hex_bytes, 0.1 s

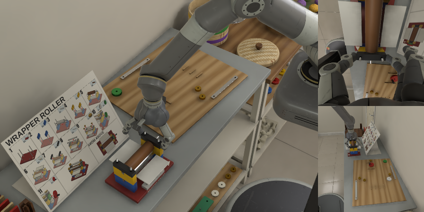R -44 1269 1090, -3 100 1, -80 -3 60, 77, tips 0 -51 176, 30 96 176, 0 50 178, -30 95 176. Base. Camera 1397, -1 71 70, 100 2 0

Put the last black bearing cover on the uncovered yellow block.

8037FF807800800800971800800800800800800800800800800800800800800800
